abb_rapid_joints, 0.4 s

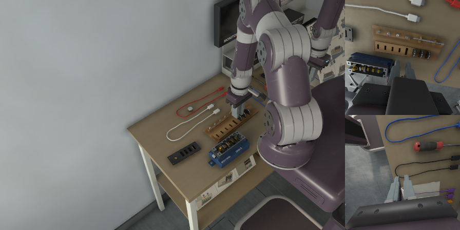R joints 29 19 48 107 0 5 61, 298 -318 124, -1 1 -100, 100 0 -1, 12. L joints -29 40 30 99 -2 11 33, 369 21 95, 0 1 -100, 4 -100 -1, 17. Torso joints 813. Base. Camera -156 618 940, 60 -34 -73, -59 -80 -11
T_ROB_R: MoveAbsJ [28.5,19.3,48.4,107.3,0.4,5.4,60.9], vmax, fine, tool0;
T_ROB_R: g_MoveTo 12.3;
T_ROB_L: MoveAbsJ [-28.8,40.4,29.8,98.7,-2.4,11.0,33.2], vmax, fine, tool0;
T_ROB_L: g_MoveTo 16.6;
Set_torso [813.2];
Set_base [0.0,0.0,0.0];

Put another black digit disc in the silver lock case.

T_ROB_R: MoveAbsJ [28.5,19.3,48.5,107.3,0.7,5.4,60.7], vmax, fine, tool0;
T_ROB_L: MoveAbsJ [-31.8,46.3,27.0,91.0,-0.5,15.2,34.9], vmax, fine, tool0;
Set_base [-0.1,0.0,0.0];
